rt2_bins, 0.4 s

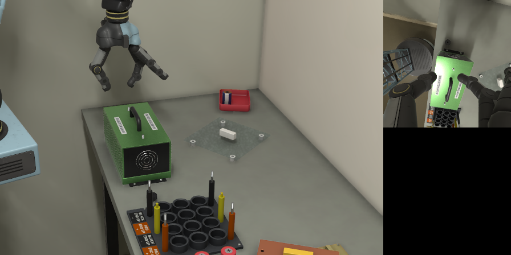R 497 153 199, -2 -1 -100, 100 -9 -2, 48, tips 0 -37 176, 30 124 157, 0 35 178, -30 123 159. Base. Camera -180 -1329 922, 46 75 -47, 86 -52 2

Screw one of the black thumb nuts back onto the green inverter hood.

0 129 176 72 127 126 148 174 128 128 128 128 128 128 128 128 128 128 128 128 128 128 128
